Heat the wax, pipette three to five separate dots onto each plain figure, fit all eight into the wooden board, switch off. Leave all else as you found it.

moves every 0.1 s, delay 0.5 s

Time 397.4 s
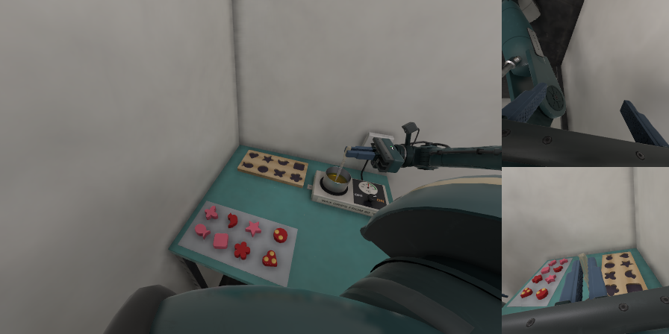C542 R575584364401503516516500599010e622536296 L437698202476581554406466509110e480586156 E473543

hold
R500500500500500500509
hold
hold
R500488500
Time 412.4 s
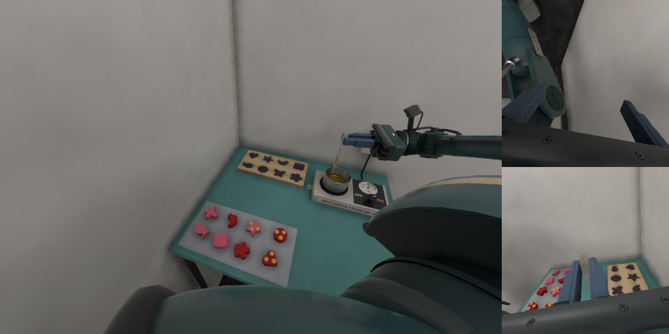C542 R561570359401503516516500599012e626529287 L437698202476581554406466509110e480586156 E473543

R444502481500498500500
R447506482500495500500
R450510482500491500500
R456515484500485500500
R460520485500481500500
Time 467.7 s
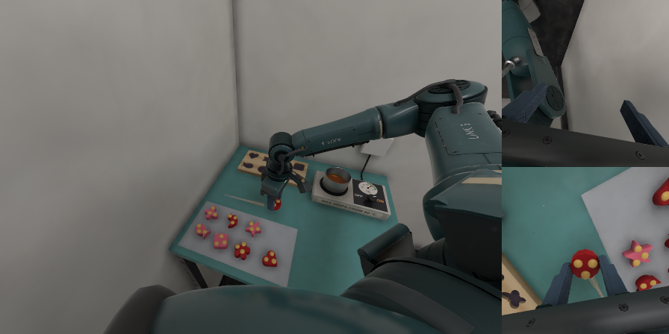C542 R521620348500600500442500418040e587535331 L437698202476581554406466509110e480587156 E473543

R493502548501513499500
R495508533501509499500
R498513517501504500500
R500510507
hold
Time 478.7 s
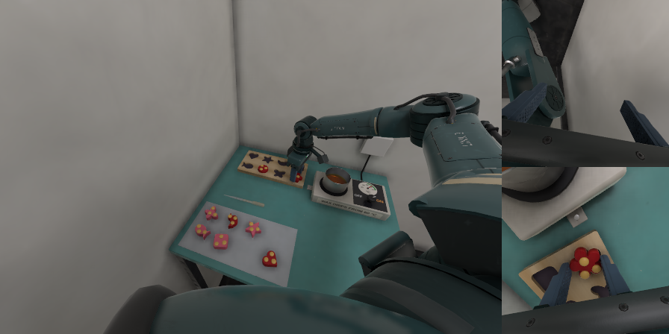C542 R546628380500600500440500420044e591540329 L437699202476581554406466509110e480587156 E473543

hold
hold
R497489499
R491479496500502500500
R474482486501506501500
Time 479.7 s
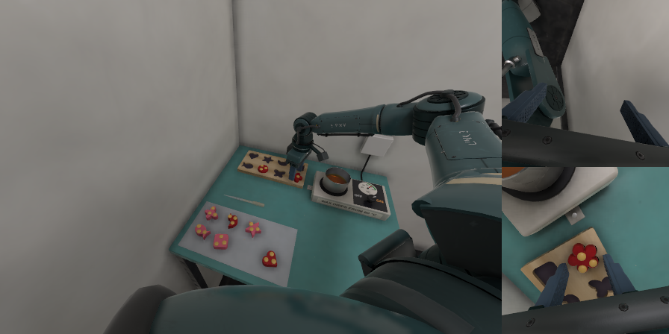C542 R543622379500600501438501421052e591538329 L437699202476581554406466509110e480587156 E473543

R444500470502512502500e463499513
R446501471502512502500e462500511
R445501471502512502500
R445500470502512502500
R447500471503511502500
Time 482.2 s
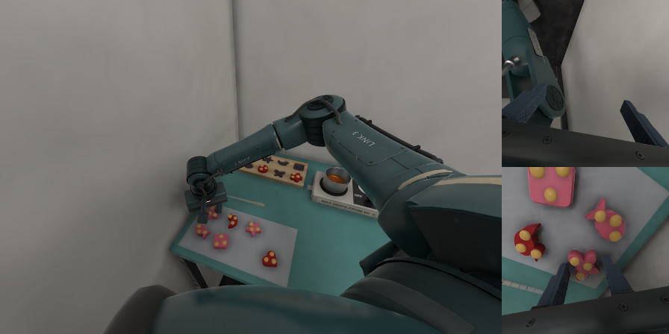C542 R470629338495599513407500464048e541545337 L437699202476581554406466509110e480587156 E473543

hold
R501488500
R503477503500498500500
R516476513500493500500
R530481523500488500500
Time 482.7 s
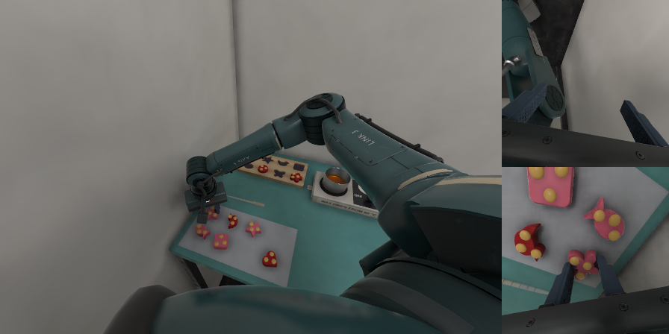C542 R470629338495599513406500465035e540544337 L437699202476581554406466509110e480587157 E473543

R540490530500484500500
R546497534500481500500
R548500536500481500500
R549500537500481500500e542496492
R548500537500480500500
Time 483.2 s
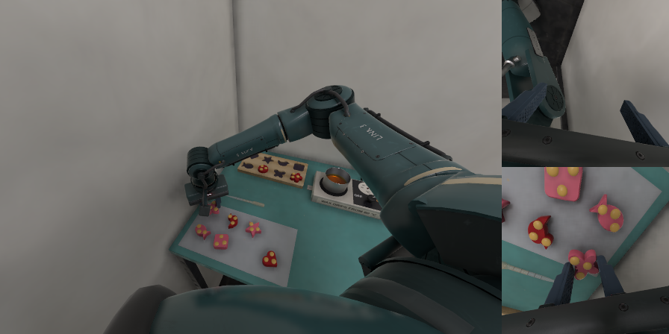C542 R475621342494599513409500459035e550538339 L437699202476581554406466509110e480587157 E473543

R547500536500480500500
R548500536500480500500
R549500536500480500500
R546501533500481500500
R542502531500483500500
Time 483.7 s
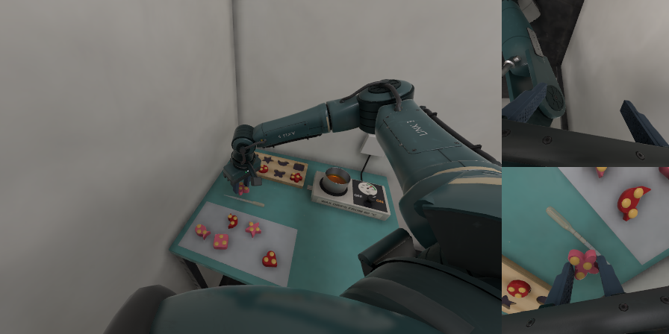C542 R499619361490599510428500430035e573537336 L437699202476581554406466509110e480587156 E473543

R529508521501488499500
R514513511501493499500
R504509504
hold
R500500500
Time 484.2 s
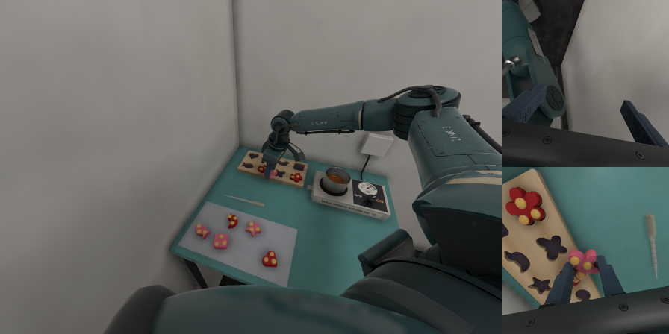C542 R525619380487599506457499410035e586539331 L437699202476581554406466509110e480587156 E473543

hold
R500501500
R499502500
R499504500
R499504499
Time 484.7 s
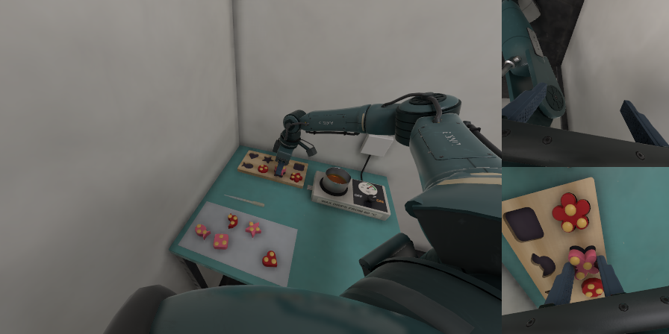C542 R531623385487599505466500406035e586541331 L437699202476581554406466509110e480587156 E473543

R500504499
R500504500
R500504500
R500504500
R500504500
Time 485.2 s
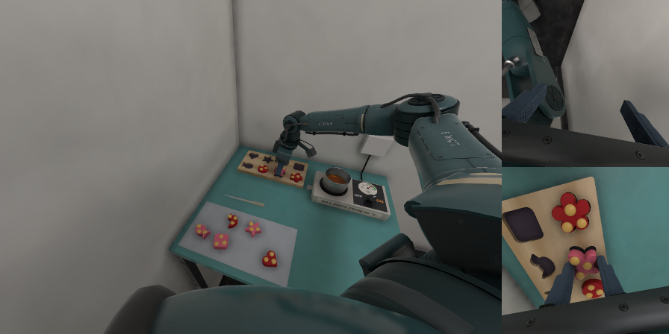C542 R530624385487599505465500406035e585542332 L437699202476581554406466509110e480587156 E473543

R500503500
R500503500
hold
R500500500
hold
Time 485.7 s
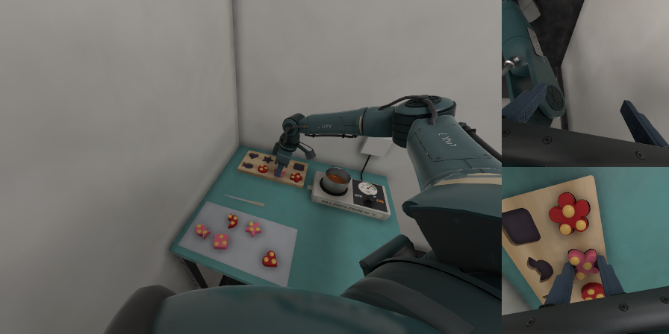C542 R530626385487599505466500406035e585543332 L437699202476581554406466509110e480587156 E473543

hold
hold
hold
hold
R500500500500500500510
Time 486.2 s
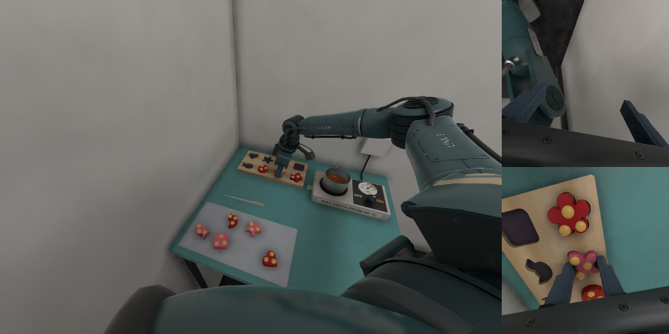C542 R530627385487599505465501406035e585543332 L437699202476581554406466509110e480587156 E473543

R500500500500499500508
hold
hold
hold
hold
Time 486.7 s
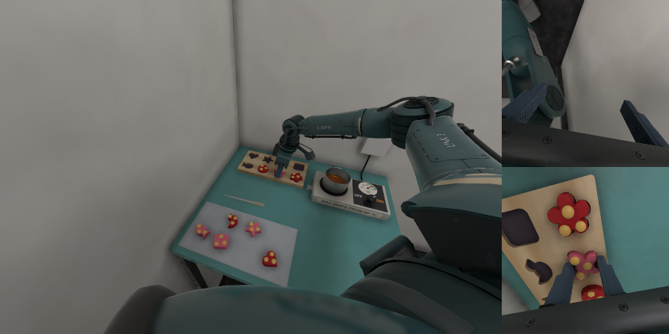C542 R530627385487599505465500406035e585543332 L437699202476581554406466509110e480587156 E473543

R500489497499502500500
R497479491499504500500
R485482477499512500500
R473493461498519499510
R466499453497524498500
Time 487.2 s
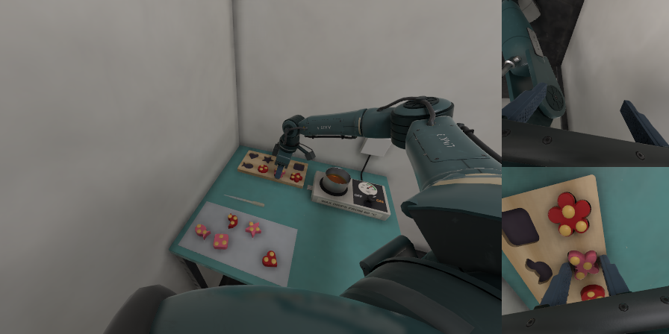C542 R530627385487599505466500406043e585543332 L437699202476581554406466509110e480587156 E473543

R464500451497526498500
R463501450497526498500
R463501449497526498500e474497511
R462500448497527498500
R463500450497527498500
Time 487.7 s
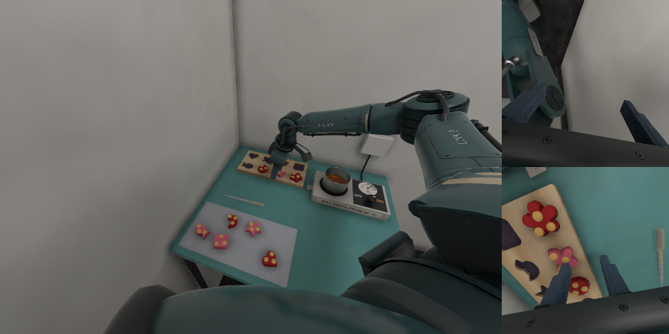C542 R522621372489599505447499415050e586539331 L437699202476581554406466509110e480587156 E473543

R463501450497527498500
R463500450497526498500
R465500452498525498500
R468500456498523498500e457506503
R476500467498518499500e467502501
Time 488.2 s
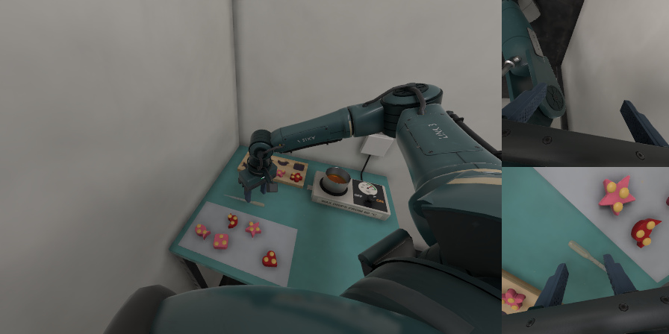C542 R503621344495600504413498450053e573539336 L437698202476581554406466509110e480587156 E473543

R484500477498512500500e477503499
R492500489499506500500
hold
hold
hold
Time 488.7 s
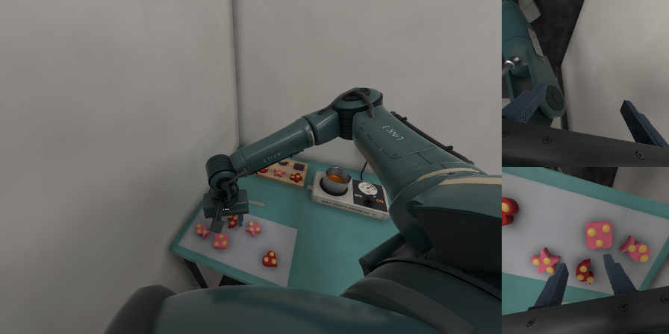C542 R484621319500600501400500493053e551542339 L437699202476581554406466509110e480587156 E473543

R500509500
R499518500500501500500
R499520500
R500517500
R500510500
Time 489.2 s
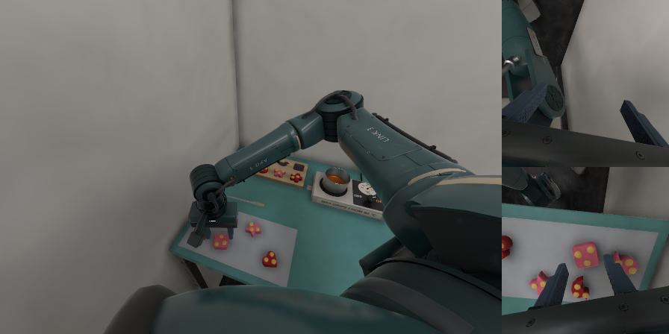C542 R481622315500600500400500501053e548543338 L437699202476581554406466509110e480587157 E473543

hold
R500500500
R500500500500500500483
hold
hold
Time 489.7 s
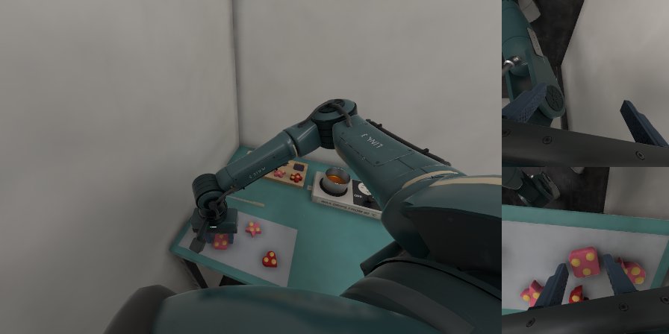C542 R481630315500600500400500502053e547548338 L437699202476581554406466509110e480587157 E473543

hold
hold
hold
hold
hold
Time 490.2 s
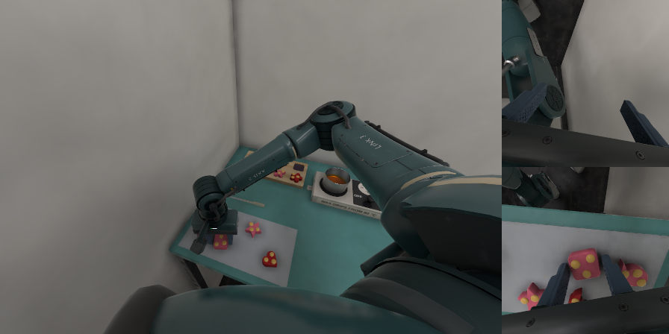C542 R481630315500600500400500502041e547548338 L437699202476581554406466509110e480587157 E473543

R501489500
R502478503500499500500
R511476513500495500500
R521481523500489500500
R531489533500485500500
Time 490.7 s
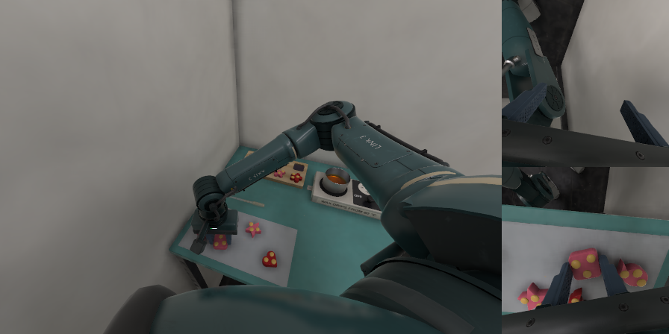C542 R481630315500600500400500502040e547548338 L437699202476581554406466509110e480587157 E473543

R536496540500483500500
R538500542499482500500e542493494
R538501542500481500500e537492493
R538500542500480500500
R539500542500480500500
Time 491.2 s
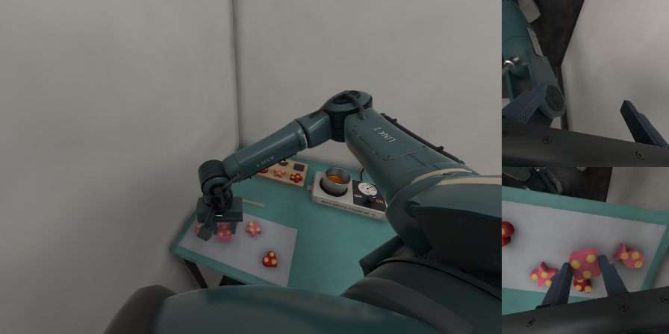C542 R487620322500600500400500490040e559541338 L437699202476581554406466509110e480587157 E473543

R538500542500481500500
R538500542501481500500
R538500541500481500500
R538500541500481500500
R538501542500481500500e510499495
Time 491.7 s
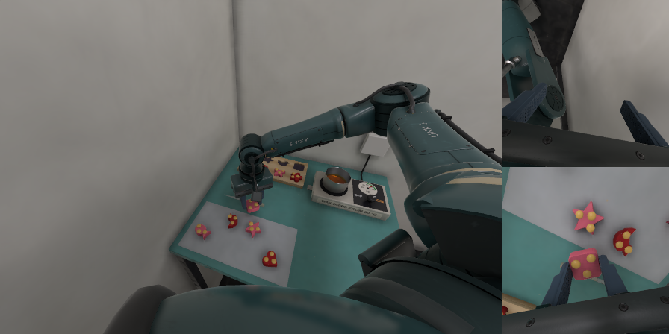C542 R508619344500600499410499457040e579538334 L437698202476581554406466509110e480587156 E473543

R538501542501481500500e506498497
R538500543501480500500
R537500541500481500500
R535500539500482500500
R532501535501483500500
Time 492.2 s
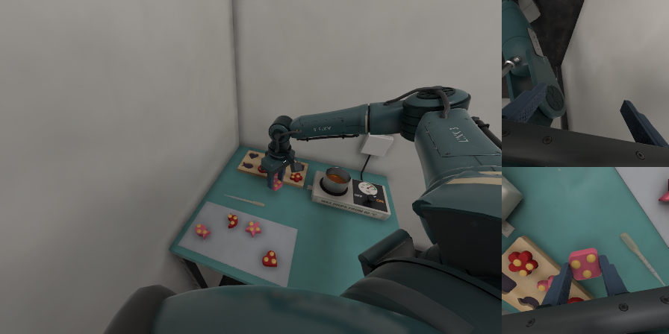C542 R528620367500600499430499429040e588538330 L437698202476581554406466509110e480587156 E473543

R522507524501488500500
R511512512501494500500
R504509505
hold
hold
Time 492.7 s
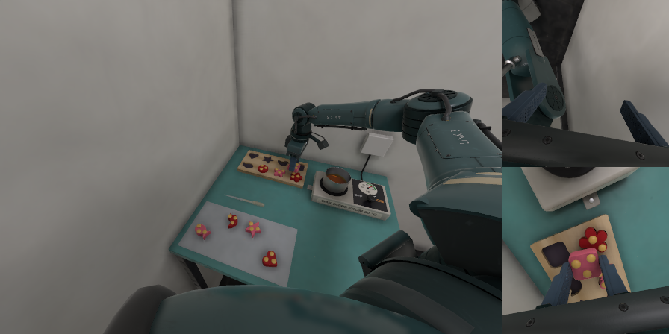C542 R548620390499600499458499409040e587541331 L437698202476581554406466509110e480587156 E473543

hold
R500501500
R500502500
R499504500
R499505500
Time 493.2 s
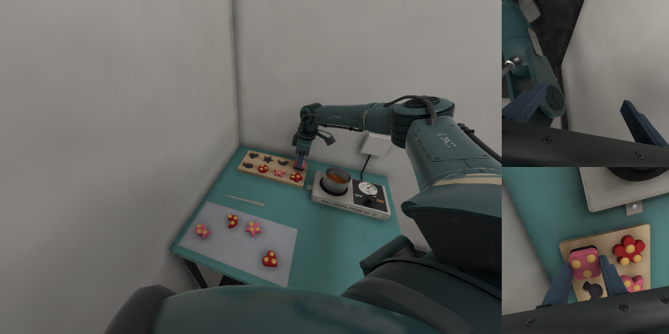C542 R553623395499600500466500406040e585543332 L437698202476581554406466509110e480587156 E473543

R500505500
R500504500
R500504500
R500504500
R500503500
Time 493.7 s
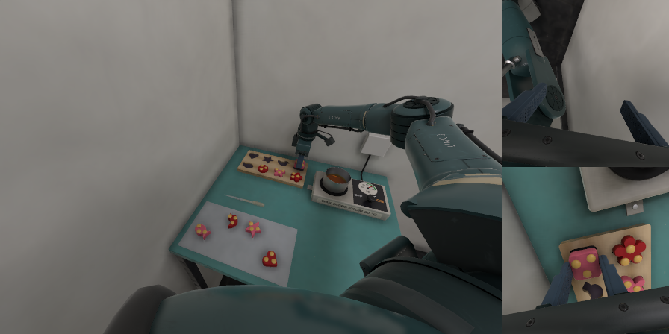C542 R552624395499600500466500406040e584543332 L437698202476581554406466509110e480587156 E473543

R499503500
R500503500
R500502500
R500500500
hold
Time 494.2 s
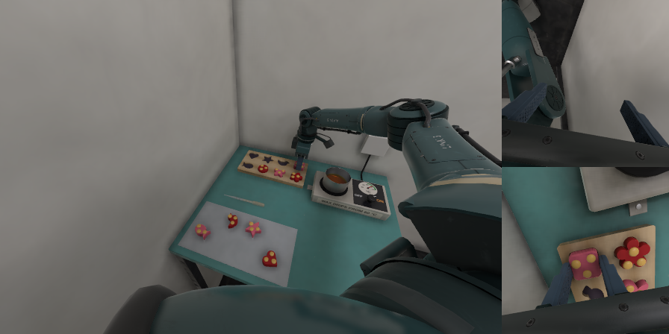C542 R553627395500600500466500406040e584545332 L437698202476581554406466509110e480587156 E473543

hold
hold
hold
hold
R500500500500500500510
